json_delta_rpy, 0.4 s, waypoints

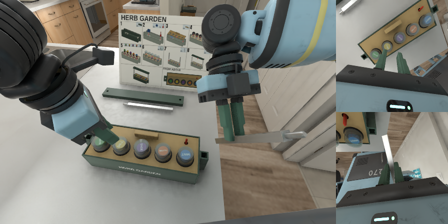R 334 -159 1096, -72 -9 -69, 13 -99 -1, 13. L 369 100 1087, 13 -23 -96, -87 -49 0, 28. Base. Head -6 47. Camera 180 -7 1341, 68 -7 -73, -10 -100 0

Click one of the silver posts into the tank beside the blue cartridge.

{"right": {"position": {"x": 10.8, "y": 22.5, "z": -7.2}, "rotation": {"roll": -2.9, "pitch": 20.2, "yaw": -16.7}, "grip": 0.00}, "left": {"position": {"x": -54.1, "y": -33.4, "z": 5.7}, "rotation": {"roll": -4.7, "pitch": -2.4, "yaw": -19.5}}, "base": {"forward": -0.1, "left": -0.2, "turn_left": 0.0}}
